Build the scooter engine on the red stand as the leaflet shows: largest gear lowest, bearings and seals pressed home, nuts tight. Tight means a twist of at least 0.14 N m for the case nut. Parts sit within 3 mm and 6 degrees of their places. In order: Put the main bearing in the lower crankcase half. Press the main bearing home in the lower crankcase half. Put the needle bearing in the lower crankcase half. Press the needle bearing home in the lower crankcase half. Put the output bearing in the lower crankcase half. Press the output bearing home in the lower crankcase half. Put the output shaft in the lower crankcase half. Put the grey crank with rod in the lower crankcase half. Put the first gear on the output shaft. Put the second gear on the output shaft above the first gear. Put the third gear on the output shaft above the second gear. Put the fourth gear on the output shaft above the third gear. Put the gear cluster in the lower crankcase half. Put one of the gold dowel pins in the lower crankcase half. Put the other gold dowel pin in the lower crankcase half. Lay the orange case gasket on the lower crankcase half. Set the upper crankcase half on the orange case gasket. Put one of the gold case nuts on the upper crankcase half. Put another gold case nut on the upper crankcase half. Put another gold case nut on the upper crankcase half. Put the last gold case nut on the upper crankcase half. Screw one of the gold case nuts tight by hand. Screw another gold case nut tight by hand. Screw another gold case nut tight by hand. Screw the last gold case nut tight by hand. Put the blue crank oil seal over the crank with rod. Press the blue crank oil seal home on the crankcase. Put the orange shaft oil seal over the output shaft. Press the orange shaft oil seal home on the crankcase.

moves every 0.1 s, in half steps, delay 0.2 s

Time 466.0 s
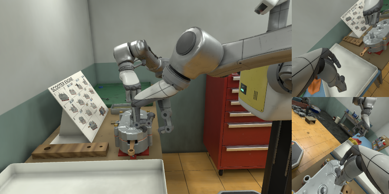C517 R488565449500600499532499405009t517533622i518569624m506547580r489544571e527542538 L502555376501600500596499472015t516473622i518430624m507453580r489456571e594487312

R472512544502468501500 L494496614t500498500e414464553
R472512547502468501500 L499498613500502500500t500496499i501506498m500500499r500500499
R472514547502468501500 L504498615t500498500i500501500m500500499r500501500
R472516547503468500500 L507498614502502501500i500499500m500500501
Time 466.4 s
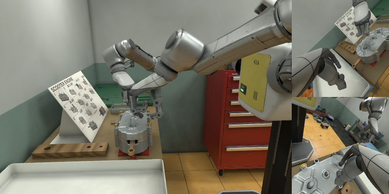C517 R482568458500600499554499416009t517533622i518569624m506547580r489544571e526540535 L500555400501600500596499470010t517469622i518432623m507453580r489456571e576480323

R473518543503468500500 L509502614m500500501r500500501e420482574
R475518541502468501500e492474469 L509508611502502501500e420484579
R477516538502472501500e491466474 L509524603e420498579
R481516534502476501500e492468472 L508542592
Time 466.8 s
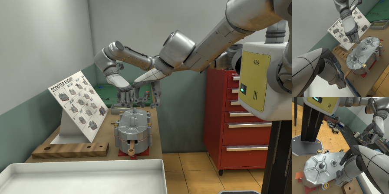C517 R476572466501600499571499429009t517533622i518569624m506547580r489544571e525538532 L501556421500600500595500470008t517467622i518432624m507453581r489457571e564476334

R485514527502478501500e495472472 L506558566
R489510522502482501500e494480471 L504564541502502501500
R493506518502486501500e495484475 L503560518
R495504512500490500500e495488472 L503550508
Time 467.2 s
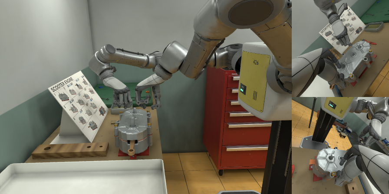C517 R471576474500600500583500444009t517533622i518569624m506547580r489544571e523531527 L502568438500600500595500469008t517467622i518431624m507453581r489457572e546480350

R498502509500492500500e497486476 L504536501
R499502507e499486483 L503524500
R502502504502498501500 L503514500
R503498503
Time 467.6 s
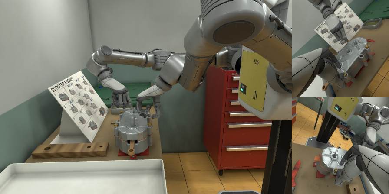C517 R470577476500600499586499449009t517533622i518569624m506547580r489544571e523528524 L503576439500600500595500468008t517467622i518431624m507453581r489457572e542487351

hold
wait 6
R506498500
hold
hold
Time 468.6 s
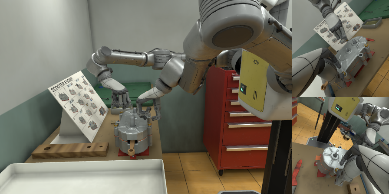C517 R470577476500600500586500449009t517533622i518569624m506547580r489544571e523528524 L503577439500600500595500468008t517467622i518431624m507453581r489457572e541487351

hold
Le495520493
Le491552479
Le489578470
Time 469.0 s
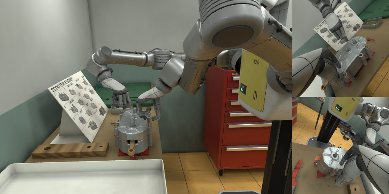C517 R470577476500600500586500449009t517533622i518569624m506547580r489544571e523528524 L503577439500600500595500468008t517467622i518431624m507453581r489457572e541487351

Le489588470
Le491592474
Le493592478
Le493598486
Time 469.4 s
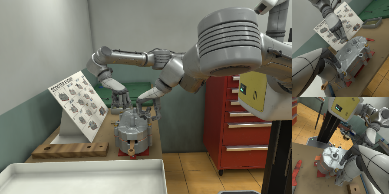C517 R470577476500600500586500449009t517533622i518569624m506547580r489544571e523528524 L502577439500600500595500469008t517467622i518431624m507453581r489457572e539505344

Le495600490
Le494602498
Le497602503
Le501604508
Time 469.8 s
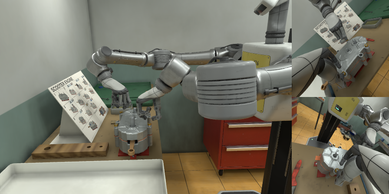C517 R470577476500600500586500449009t517533622i518569624m506547580r489544571e523529524 L503577439500600500595500468008t517467622i518431624m507453581r489457572e539525342

Le501586514
hold
hold
L502498501
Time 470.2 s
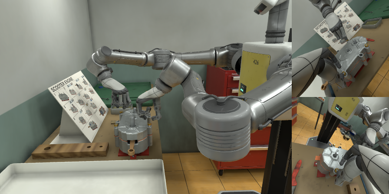C517 R470577476500600500586500449009t517533622i518569624m506547580r489544571e523528524 L503577439500600500595500468008t517467622i518431624m507453581r489457572e539540343

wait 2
R504502501 L502502501
R503506503 L500508500
R503512503 L500514500
R503516500 L502516501
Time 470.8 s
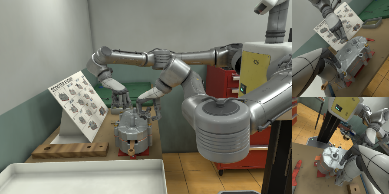C517 R470577476500600500586500449009t517533622i518569624m506547580r489544571e523528524 L502577439500600500595500468008t517467622i518431624m507453581r489457572e539541343

R503516500 L504514501500502500500
R504512501 L504514501
R504510501 L502510501
R503508503t500502500i500498500 L502508501t500499500i500501500
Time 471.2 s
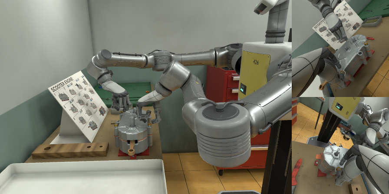C517 R470581476500600500586500449009t517533622i518569624m506547580r489544571e523531524 L502581439500600500595500468008t517467622i518431624m507453581r489457572e540544343

Rt501505500i501494500 Lt500496500i500504500
Rt501505500 Lt501495500i501505500
Rt501506500i501494499 Lt501495500i501505500
R504498501499504502500t501502500i500499499 L502498501499502502500t501495500i501505500
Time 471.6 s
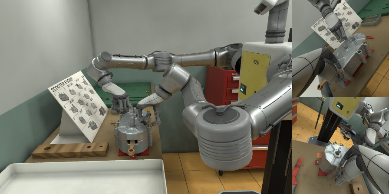C517 R470582476500600500586500449004t517536623i519566625m507547580r489544571e523531524 L502582439500600500595500468005t517465622i518434624m507453580r489457572e540545343

R503498500499538502500t500504498i500495497 L502498501498538499500t500499499i500501499
R502498501500582500500t501507497i501491496m500500497r500500497e518516595 L502498501498582499500t500496498i500504497m500500498r500500498
R503498503500608500500t501511496i502489495 L503498500500608500500t501492497i501508496m500500496r500500497
R505498504497616500500t501510497m500500497r500500497 L501498498503616500500t501490497i502509496r500500497
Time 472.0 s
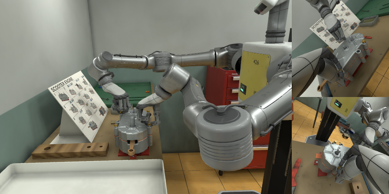C517 R470582476499600500575501434002t518538622i519564624m507547580r489544571e525533534 L502583439501600499587499451002t517463622i519436624m507453580r489457572e543542339

R505498504497614500500t501509497m500500497r500500497e546506617 L498496499501614498500t501491497m500500497r500500497
R503498503497612500500t500509497i501491496m500500497r500500497 L496496499503612500500t500492498i501508497m500500497r500500497e480466520
R503498503496610502500t500509497m500500497r500501497 L497496500503608500500t500492498m500500497r500500497
R503500503496604502500t500509497m500500497r500501497 L497496500503604497500t500492497m500500497r500500497
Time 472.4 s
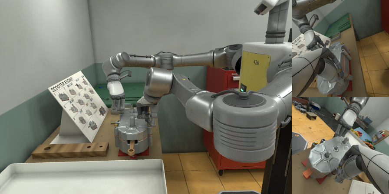C517 R470582476500600502514502401000t518539622i519563623m507547576r489544567e531534554 L503583439500600498534498406000t518461621i520438623m507453576r489457568e544533335

R503500500496602502500e521522531 L496494502501604498500t500493497m500500497r500499497
R503500500499606502500t500508497m500500497r500501497 L497496503501608498500
R503498500499610502500t500505498i501494497m500500499r500500499 L497496503498610499500t500496499i501505498r500500499
R503498500499614502500t500501500i500499500m500500501r500500501 L499496504498614499500t500499500i500501500m500500501r500501501
